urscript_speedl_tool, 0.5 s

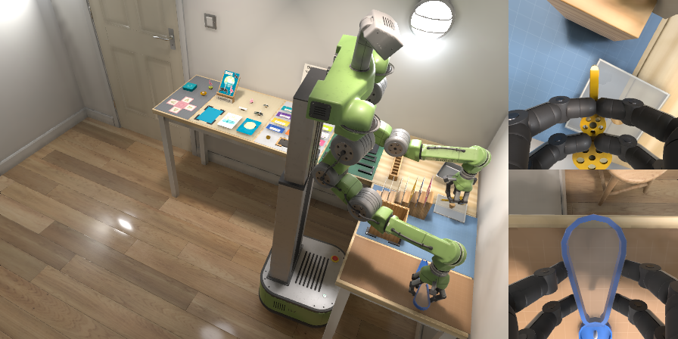R 661 1242 704, 0 100 0, -91 0 42, 43, tips 18 -28 145, 18 31 146, -18 23 146, -18 -21 146. L 920 1195 1133, 0 100 1, 7 -1 100, 0, tips 18 8 130, 18 -5 130, -18 -9 133, -18 9 133. Base. Camera 1301, 2 68 74, 100 -3 0

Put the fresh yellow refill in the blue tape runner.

speedl(in_tool([0.001, 0.000, 0.000, 0.00, 0.00, 0.00]), a=5) # right
rq_move(198) # right
set_thumb([0.000, 0.000, 0.000]) # right
set_index([0.000, 0.000, 0.000]) # right
set_middle([0.000, 0.000, 0.000]) # right
set_ring([0.000, 0.000, 0.000]) # right
speedl(in_tool([0.073, -0.216, 0.031, 0.00, 0.00, 1.30]), a=5) # left
rq_move(254) # left
set_thumb([0.000, 0.000, 0.000]) # left
set_index([0.000, 0.000, 0.000]) # left
set_middle([0.000, 0.000, 0.000]) # left
set_ring([0.000, 0.000, 0.000]) # left
set_base([0.000, 0.000, 0.000])
